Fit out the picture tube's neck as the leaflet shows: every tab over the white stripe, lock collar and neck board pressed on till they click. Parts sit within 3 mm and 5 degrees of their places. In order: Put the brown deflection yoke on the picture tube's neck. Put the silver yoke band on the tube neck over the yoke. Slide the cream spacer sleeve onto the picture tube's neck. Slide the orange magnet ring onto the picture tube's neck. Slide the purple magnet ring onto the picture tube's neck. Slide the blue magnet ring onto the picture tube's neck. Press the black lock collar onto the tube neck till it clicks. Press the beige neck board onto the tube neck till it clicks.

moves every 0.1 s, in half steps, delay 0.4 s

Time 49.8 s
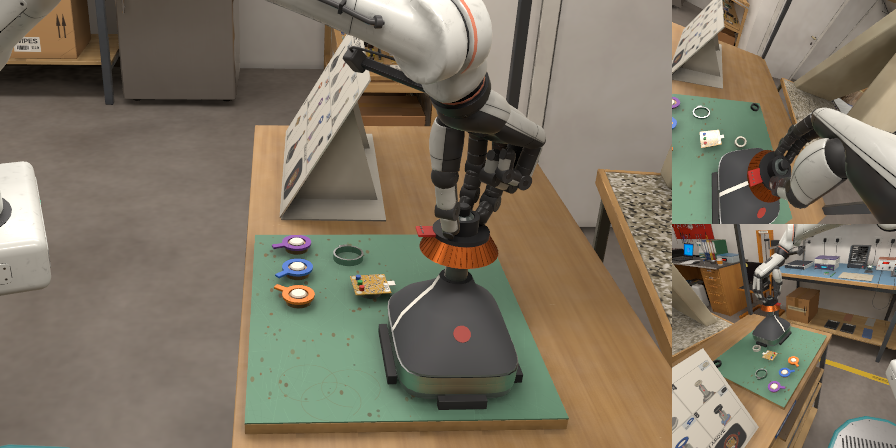C527 R545622495499600500563500578032t520537676i533591678m509591678r486561579l469560572e433538500

R498522500
R496510501
hold
hold
hold
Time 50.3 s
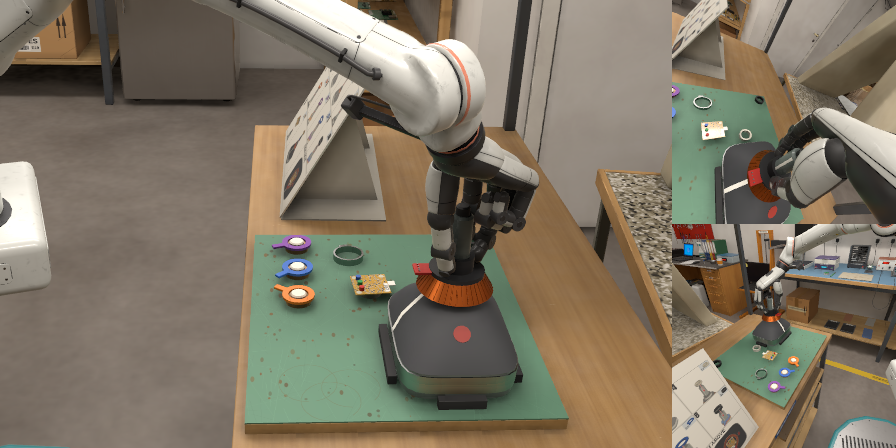C527 R545632495499600500563500578032t520537676i533591678m509591678r486561579l469560572e435540500

R498498502t502513497i499493498m500494498
R498498502500498500500t500501500i500499500m500499500
R498498500t500499500i500501500m500501500
Rt500499500i500502500m500502500
Rt500499500i500502500m500503500
Rt500498500i500503500m500503500
Rt500492500i500510500m500510500r500498505l501498505
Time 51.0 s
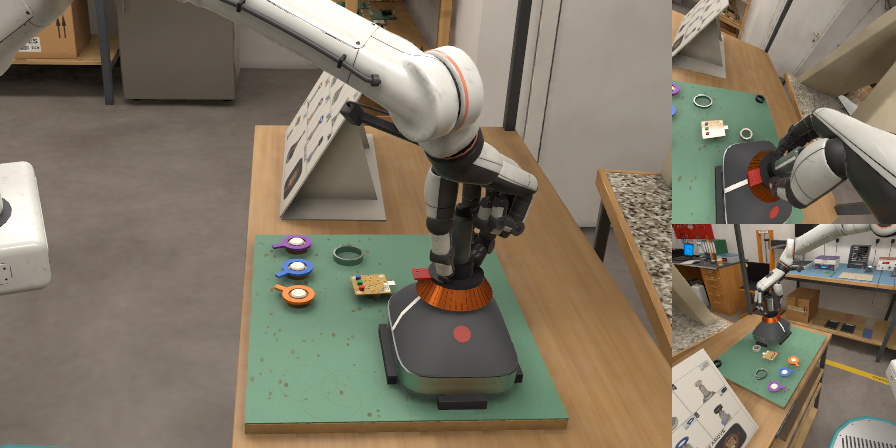C527 R545632495500600500562500578035t520535677i534591678m509591678r486561579l469560572e435541500

R496492501t501491500i500512500m500511500l500498504
R496472501t501495500i500509500r500496506l501497508
R498450500r500499507l500499505
R498426500l501500505
R498412502r500500506l501500502
R497420507r500500503l501500502
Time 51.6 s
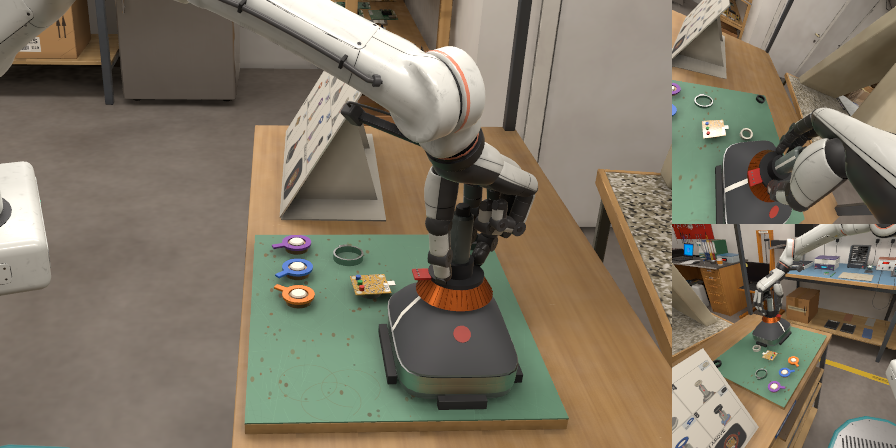C527 R545632495499600500562500578055t521527677i534603678m509603678r486559584l469558576e435540500

R491442514500498500500r500500503l500500502
R479470535r500500502l500500502
R468492558l500499502
R459514576500498500500
R455528584500496500500l501499501
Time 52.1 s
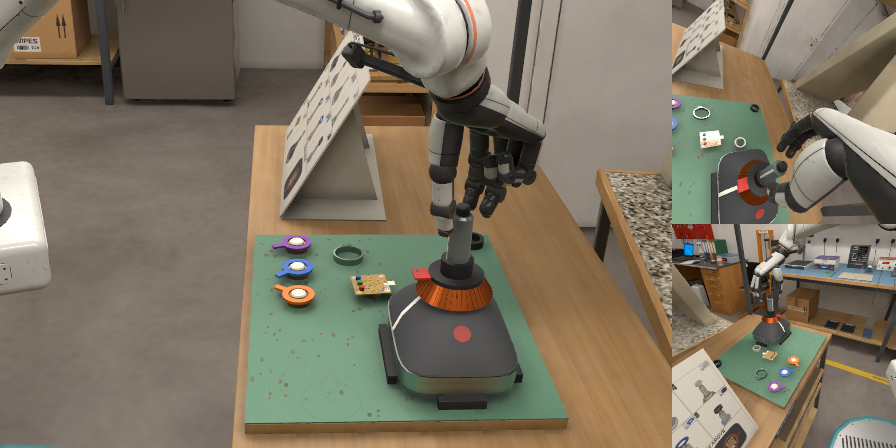C527 R545612496500600500562500579056t521527677i534605678m509605678r486557592l470556582e431535501

R453540584
R454546580500498500500
R457550577500496500500
R459552576
R458556573
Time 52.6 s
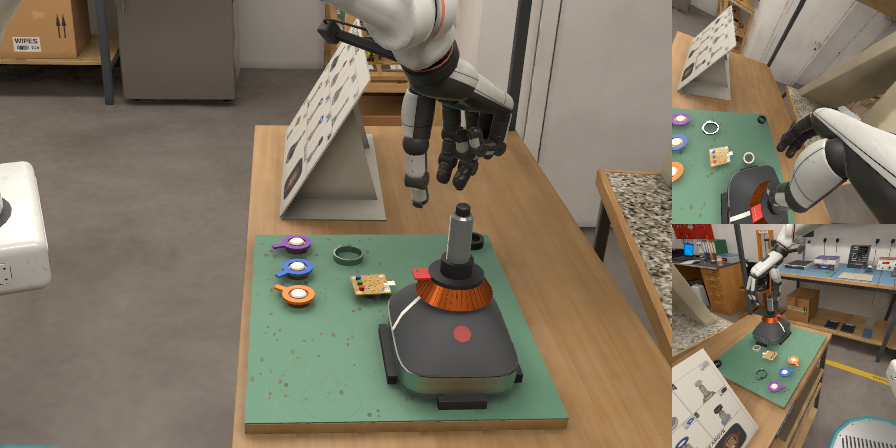C527 R536615514500600500560500580056t521527677i534605678m509605678r486557594l470555585e422525510

R458558571500496500500
R460562568
R463564565502498500500
R463568565502498500500
R466568561502496500500
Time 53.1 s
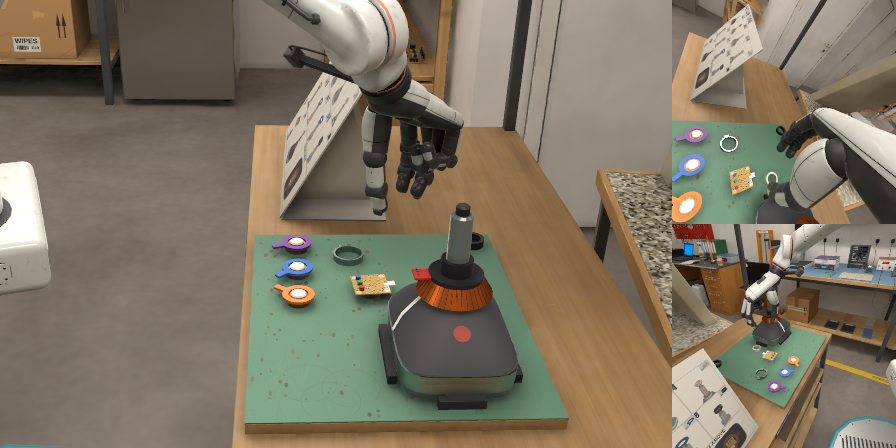C527 R525631535500600499559501581056t521527677i534605678m509605678r486557594l470555585e417521518

R467572556
R472572549
R481560533500498498500
R488546519
R493522508
